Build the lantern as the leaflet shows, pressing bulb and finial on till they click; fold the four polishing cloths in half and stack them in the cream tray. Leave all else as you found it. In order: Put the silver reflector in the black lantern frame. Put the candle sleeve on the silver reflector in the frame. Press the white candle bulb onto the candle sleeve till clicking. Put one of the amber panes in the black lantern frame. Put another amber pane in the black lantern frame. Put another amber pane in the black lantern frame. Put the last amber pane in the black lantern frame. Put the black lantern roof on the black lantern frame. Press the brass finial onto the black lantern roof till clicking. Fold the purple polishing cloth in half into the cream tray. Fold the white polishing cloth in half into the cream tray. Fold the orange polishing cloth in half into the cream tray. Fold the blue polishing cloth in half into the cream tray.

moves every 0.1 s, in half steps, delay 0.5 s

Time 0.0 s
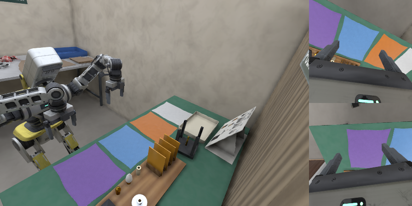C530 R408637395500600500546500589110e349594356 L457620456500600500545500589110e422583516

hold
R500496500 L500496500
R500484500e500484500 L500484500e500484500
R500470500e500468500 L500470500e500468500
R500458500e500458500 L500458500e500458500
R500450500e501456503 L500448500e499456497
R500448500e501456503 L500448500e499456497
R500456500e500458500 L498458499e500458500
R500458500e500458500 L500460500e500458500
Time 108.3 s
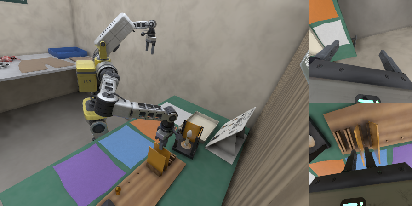C530 R533656400500600501438500421022e465584383 L500573592500600500459500591110e430536601

hold
R500500500498500499492
hold
R500500500500500500494
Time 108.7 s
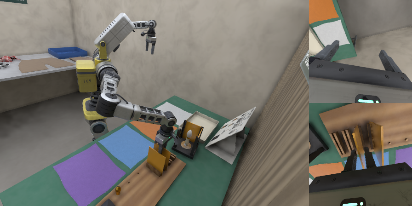C530 R533661400500600501438500421022e467585384 L500573592500600500459500591110e430536601

hold
R500500500500500500497
hold
hold
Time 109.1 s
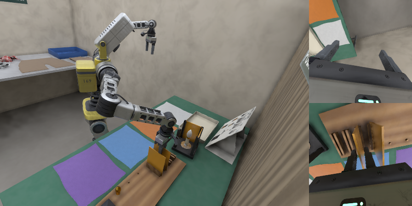C530 R533662400500600500438500421014e467584384 L500573592500600500459500591110e430536601

hold
R500490500500500500497
R500478500
R500460500
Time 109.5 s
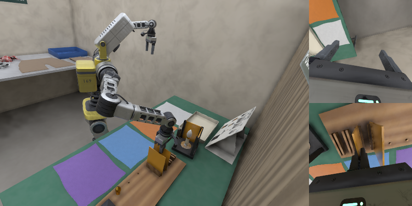C530 R533662400500600500438500421004e467584384 L500573592500600500459500591110e430536601

R500448500
R500448500
R500450500
R500438500e494504499
R500422500e494504499
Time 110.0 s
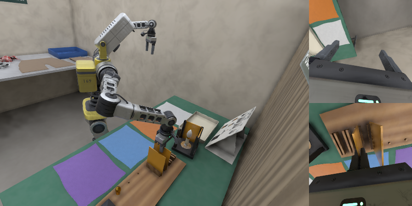C530 R533658400500600500438500421003e465584383 L500573592500600500459500591110e430536601

R500414500e500504500
R500414500e504506500
R500416500
R502418501
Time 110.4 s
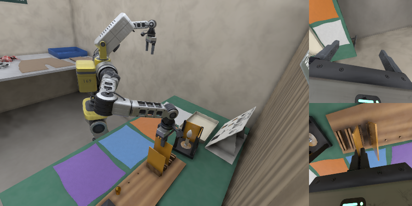C530 R533647400500600500438500421003e463584383 L500573592500600500459500591110e430536601

R513430510
R528448520500496500500
R547472534500494500500
R564492545500492500500
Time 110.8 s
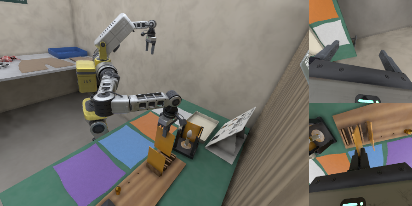C530 R533628400500600500438500421003e464585383 L500573592500600500459500591110e430536601

R571502549500492500500
R571502549500492500500
R570500551500492500500e577512546
R570500551500492500500e569502548 Le499498502
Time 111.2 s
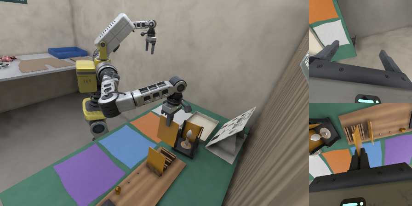C530 R537614403500600500440500420003e475586386 L500573592500600500459500591110e430536601

R570502551499492497500e563494554
R568500550499492497500
R561504546500492500500
R552510539500494500500
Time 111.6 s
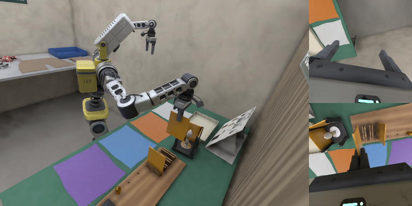C530 R553614413499600501445500417003e493590395 L500573592500600500459500591110e430535601

R531518522
R512522507
R501516498
R498504499
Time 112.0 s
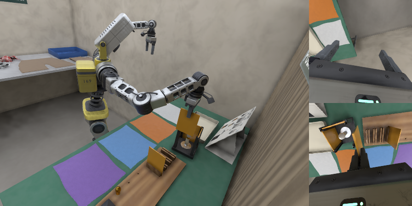C530 R568614424500600500450500413003e506589407 L500573592500600500458500591110e430536601

hold
hold
hold
hold
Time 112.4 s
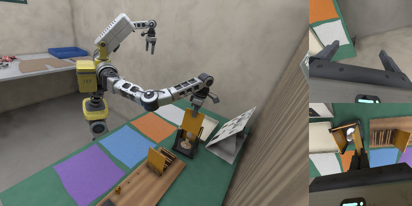C530 R573618428500600500451500413003e509590410 L500573592500600500459500591110e430536601

R500502500
R500504500
R500506500
R500510500
R500512500
R500510500
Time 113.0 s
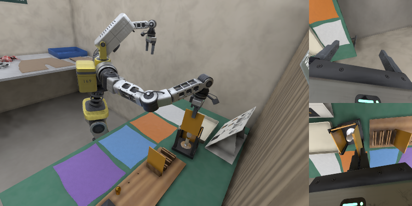C530 R573618428500600500451500413003e509590410 L500573592500600500459500591110e430536601

R500510500
R500510500
R500510500
R500512500
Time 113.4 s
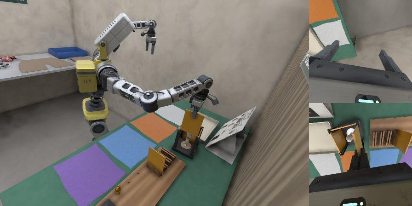C530 R573620429500600500451500413003e509590409 L500573592500600500459500591110e430536601

R498512499
R498510499
R500510500
R500510500
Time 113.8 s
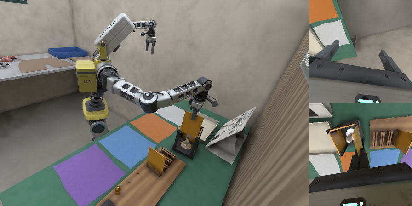C530 R573622429500600500451500413003e508591409 L500573592500600500459500591110e430536601

R500510500
R500510500
R500510500
R500510500
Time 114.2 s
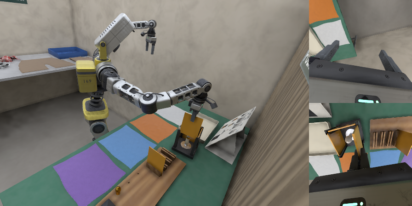C530 R573625428500600500451500413003e508592408 L500573592500600500459500591110e430536601

R500512500
R500512500
R500510500
R500510500
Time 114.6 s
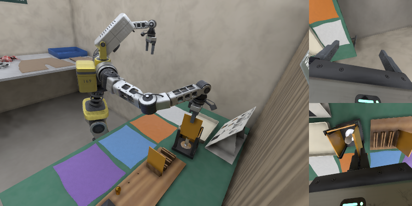C530 R573627428500600500451500413003e507593408 L500573592500600500459500591110e430536601

R500510500
R500510500
R500510500
R500512500
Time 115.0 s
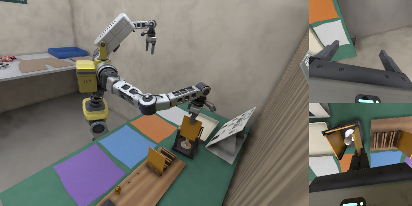C530 R573630428500600500451500413003e507593407 L500573592500600500459500591110e430536601

R500512500
R500510500
R500510500
R500510500
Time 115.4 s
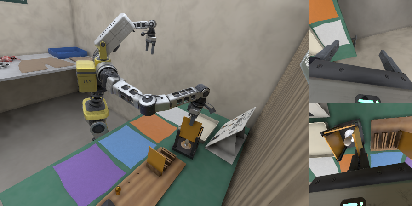C530 R573632429500600500451500413003e507594407 L500573592500600500459500591110e430536601

R500510500
R500510500
R500510500
R500510500
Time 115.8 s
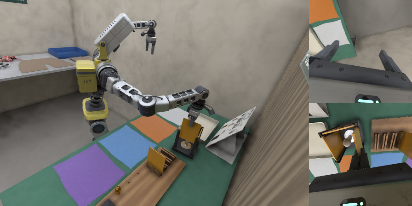C530 R574635429500600500451500413003e506595407 L500573592500600500459500591110e430536601

R500510500
R500512500
R500512500
R500510500
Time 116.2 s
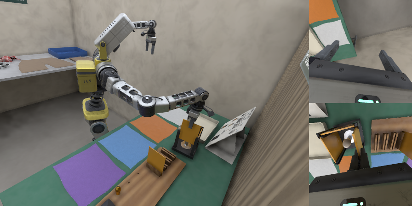C530 R574637428500600500451500413003e506595407 L500573592500600500459500591110e430536601

R499510502
R499510502
R500510500
R500510500
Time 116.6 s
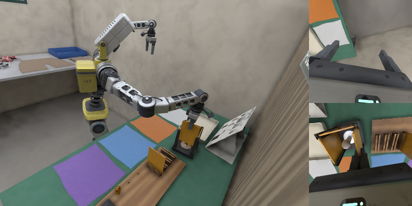C530 R574640428500600500451500413003e506596406 L500573592500600500459500591110e430536601

R500512500
R500510500
R500510500
R498510499
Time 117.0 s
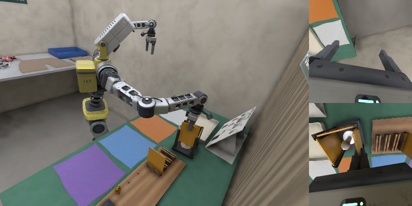C530 R573642429500600500451500413003e506597406 L500573592500600500459500591110e430536601

R498510499
R500510500
R502512501
R500512500
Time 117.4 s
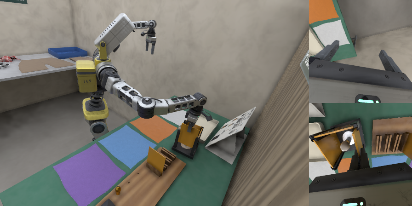C530 R574645429500600500451500413003e505597406 L500573592500600500459500591110e430536601

R500510500
R500510500
R500510500
R500510500
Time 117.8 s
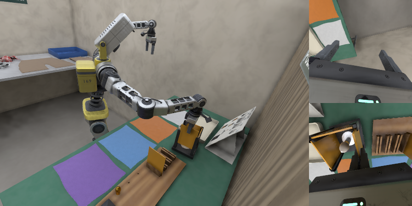C530 R573647429500600500451500413003e505598406 L500573592500600500459500591110e430536601

R500510500
R500512500
R500512500
R500510500
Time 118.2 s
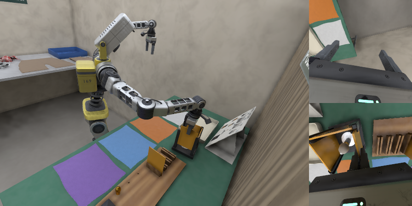C530 R573650429500600500451500413003e505599406 L500573592500600500459500591110e430536601

R500510500
R500510500
R500510500
R500510500
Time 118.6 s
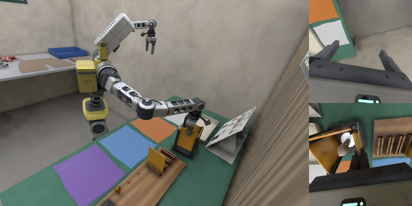C530 R573652429500600500451500413003e505599406 L500573592500600500459500591110e430536601

R500510500
R500510500
R500512500
R500512500
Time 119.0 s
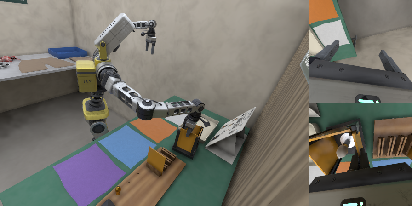C530 R573654429500600500451500413003e505600406 L500573592500600500459500591110e430536601

R500510500
R500506500
hold
R501500498
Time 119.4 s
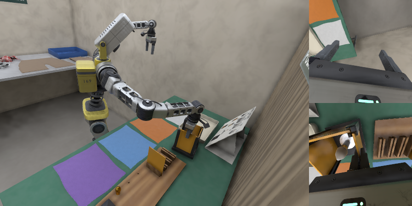C530 R574657429500600500451500413003e505601406 L500573592500600500459500591110e430536601

hold
R500502500
hold
hold
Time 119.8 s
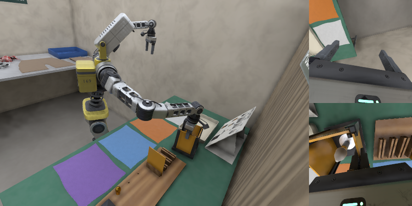C530 R573658429500600500451500413003e505601406 L499573592500600500459500591110e430536601

hold
R500500500500500500519
hold
R500498500
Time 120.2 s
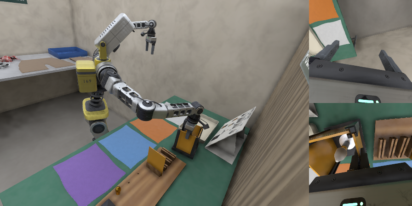C530 R573658429500600500451500413003e505601406 L500573592500600500459500591110e430536601

hold
hold
hold
hold
hold
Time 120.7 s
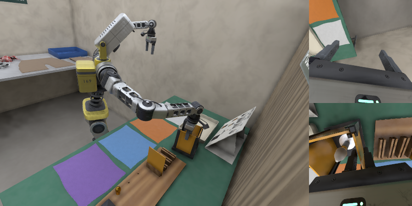C530 R573658429500600500451500413022e505601406 L500573592500600500459500591110e430536601

R500488500
R500476500
R500466500
R498458499
R494446494
R488440489
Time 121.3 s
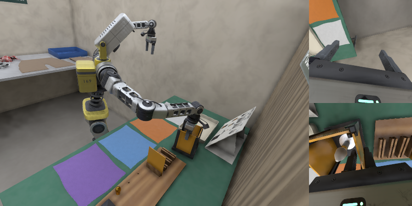C530 R573657429500600500451500413022e505600406 L500573592500600500459500591110e430536601

R468458475500502500500
R448482459500506500500
R437498448502506501500
R434502446502506501500
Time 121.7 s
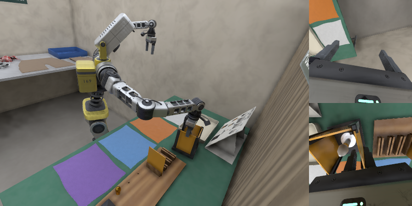C530 R573649428500600500451500413022e505598405 L500573592500600500459500591110e430536601

R434504446500506500500
R434502446499506502500
R434502446499506502500
R434504446500508500500
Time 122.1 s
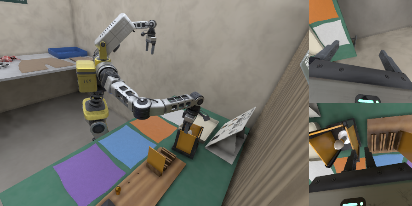C530 R565642422501600500449500414022e495594396 L500573592500600500459500591110e430536601

R434504446500508500500
R434502446502506501500e429472483
R434502446502506501500e427478486
R437506448500506500500
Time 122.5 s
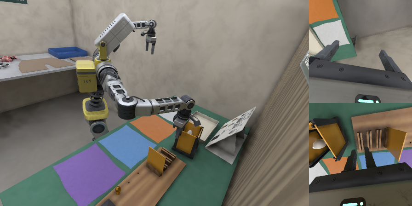C530 R550642410500600500445500416022e479587387 L500573592500600500459500591110e430536601

R451518461
R467532472499504502500
R485534487
R496532495
